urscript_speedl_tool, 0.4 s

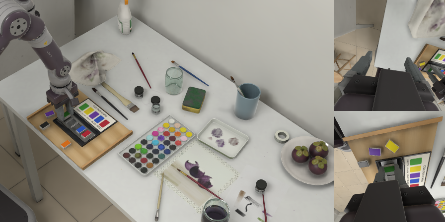R -290 1345 1186, 0 100 -1, 69 1 73, 29. L -431 1238 1426, 0 100 0, 78 0 -62, 94. Base. Camera 1385, 3 74 67, 100 -4 0

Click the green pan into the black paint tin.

speedl(in_tool([0.000, 0.001, 0.022, 0.00, 0.00, 0.00]), a=5) # right
rq_move(255) # right
speedl(in_tool([0.000, 0.000, 0.000, 0.00, 0.00, 0.00]), a=5) # left
rq_move(0) # left
set_base([0.000, 0.000, 0.000])
